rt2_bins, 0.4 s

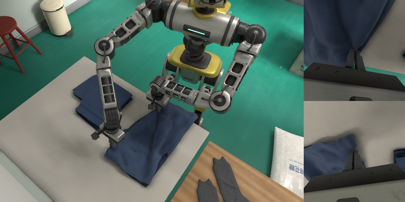R 581 -183 41, 22 2 -97, -20 -98 -7, 3. L 299 -77 35, 1 4 -100, -20 -98 -4, 4. Base. Camera 904 156 1052, -52 -23 -82, -43 90 2

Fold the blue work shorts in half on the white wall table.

0 127 123 127 128 130 130 255 127 124 127 128 128 128 242 128 128 128
